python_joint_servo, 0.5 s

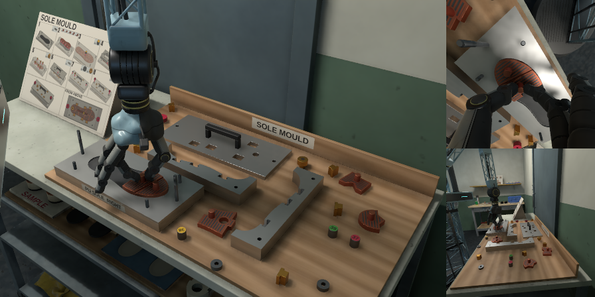R joints -30 44 6 133 -39 4 -102, 411 266 75, -2 2 -100, -100 7 2, 7, tips 0 -16 175, 30 99 175, 0 14 177, -30 99 175. Torso joints 680. Base. Camera 314 -640 729, 26 79 -55, 95 -32 0
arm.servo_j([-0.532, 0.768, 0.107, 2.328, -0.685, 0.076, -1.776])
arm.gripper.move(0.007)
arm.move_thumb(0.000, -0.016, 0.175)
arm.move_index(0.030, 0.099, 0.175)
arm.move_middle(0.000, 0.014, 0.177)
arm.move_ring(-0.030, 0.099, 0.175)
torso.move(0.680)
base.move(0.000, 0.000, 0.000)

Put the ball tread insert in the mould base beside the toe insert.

arm.servo_j([-0.538, 0.773, 0.101, 2.327, -0.686, 0.070, -1.774])
arm.gripper.move(0.000)
arm.move_thumb(0.000, 0.001, 0.168)
arm.move_middle(0.000, -0.012, 0.164)
